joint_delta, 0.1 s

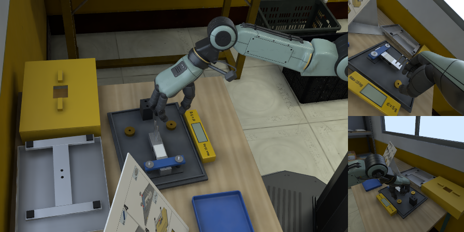R joints -6 -1 102 17 -68 -28, 542 123 82, -1 0 -100, 84 54 -1, 35, tips 19 29 149, 31 83 150, 8 83 150, -13 48 80. Torso joints 779. Base. Camera 444 925 951, 8 -67 -74, -98 -20 8

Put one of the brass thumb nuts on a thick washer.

R500498475503529491499t500500500i500500500m500500500r500500500 B500500500
